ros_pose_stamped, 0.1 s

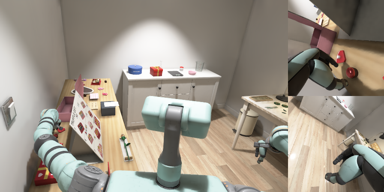R 333 -441 1022, 0 0 -100, 95 -30 0, 16, tips 13 20 104, 13 59 105, 5 37 62. L 665 618 855, 3 34 -94, -100 8 0, 24, tips 13 -14 105, 13 -64 105, 5 -37 62. Base. Camera -287 91 1565, 91 -2 -41, 1 -100 7
right_pose: {position: {x: 0.3329, y: -0.4411, z: 1.0223}, orientation: {x: -0.805, y: -0.593, z: -0.001, w: 0.002}}
right_gripper: {position: 0.0158}
right_thumb: {thumb_x: 0.0129, thumb_y: 0.0196, thumb_z: 0.1045}
right_index: {index_x: 0.0129, index_y: 0.0592, index_z: 0.1053}
right_middle: {middle_x: 0.0052, middle_y: 0.0369, middle_z: 0.0623}
left_pose: {position: {x: 0.6647, y: 0.6182, z: 0.8549}, orientation: {x: -0.669, y: 0.723, z: 0.116, w: 0.127}}
left_gripper: {position: 0.0236}
left_thumb: {thumb_x: 0.0128, thumb_y: -0.0143, thumb_z: 0.1046}
left_index: {index_x: 0.0126, index_y: -0.0643, index_z: 0.1055}
left_middle: {middle_x: 0.0053, middle_y: -0.0365, middle_z: 0.0623}
base: {forward: 0.0000, left: 0.0000, turn_left: 0.000}

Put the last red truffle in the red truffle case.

right_pose: {position: {x: 0.3331, y: -0.4411, z: 1.0223}, orientation: {x: -0.805, y: -0.593, z: -0.001, w: 0.002}}
right_gripper: {position: 0.0161}
right_thumb: {thumb_x: 0.0131, thumb_y: 0.0193, thumb_z: 0.1045}
right_index: {index_x: 0.0128, index_y: 0.0592, index_z: 0.1053}
right_middle: {middle_x: 0.0052, middle_y: 0.0370, middle_z: 0.0625}
left_pose: {position: {x: 0.6646, y: 0.6172, z: 0.8410}, orientation: {x: -0.669, y: 0.723, z: 0.116, w: 0.127}}
left_gripper: {position: 0.0242}
left_thumb: {thumb_x: 0.0123, thumb_y: -0.0137, thumb_z: 0.1049}
left_index: {index_x: 0.0126, index_y: -0.0644, index_z: 0.1055}
left_middle: {middle_x: 0.0053, middle_y: -0.0368, middle_z: 0.0628}
